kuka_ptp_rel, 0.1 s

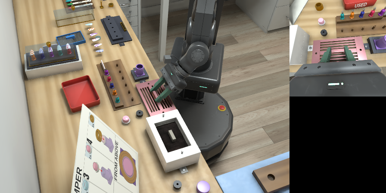R joints -2 21 133 -90 37 -41, 424 -120 31, 38 -58 -72, -83 -55 1, 43. Torso joints 307. Camera 1238 26 932, -65 -15 -74, -24 97 1

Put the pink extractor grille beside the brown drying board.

PTP_REL {A1 0.62, A2 0.78, A3 0.30, A4 -2.07, A5 -0.20, A6 1.86}
GRIP(33.3)
